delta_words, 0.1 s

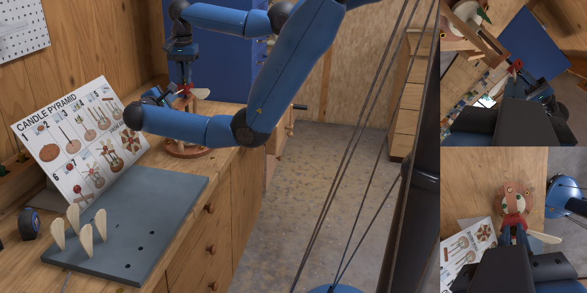R -132 440 1265, -1 100 0, 96 1 -27, 14. L -166 455 1160, 30 13 95, -51 -82 27, 3. Base. Camera 692, -1 48 88, 100 3 0

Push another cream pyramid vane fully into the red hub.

R left 1 tipaway 0 close 14 L away 1 tipaway 0 open 22 B500500500
